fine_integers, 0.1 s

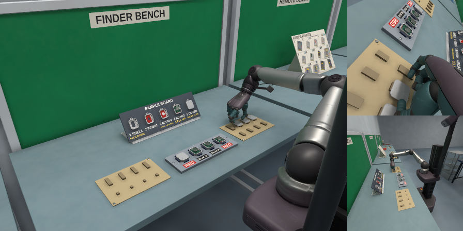R 492 -211 22, 0 0 -100, 0 100 0, 28, tips 16 17 107, 16 77 108, 6 44 74, -10 41 66, -21 39 59. Base. Camera -222 682 625, 72 -53 -46, -60 -80 -1
49233,-21078,2160,-65,-31408,-19,2825,1614,1687,10660,1638,7654,10751,635,4370,7418,-1019,4066,6553,-2137,3925,5933,0,0,0

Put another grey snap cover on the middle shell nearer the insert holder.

49325,-21155,1183,210,-31475,31,2499,1614,1887,10660,1639,7454,10751,636,4379,7418,-1028,4070,6528,-2106,3920,5927,1,19,2
